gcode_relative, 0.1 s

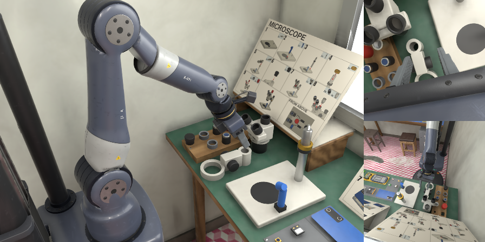R 487 32 137, 43 -5 -90, -11 -99 0, 51. Base. Camera -2 -611 766, 34 75 -57, 89 -45 -6

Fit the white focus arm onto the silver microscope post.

G91 G1 X-2.8 Y7.9 Z-13.5 A0.1 B-0.2 C0.3 S50.9
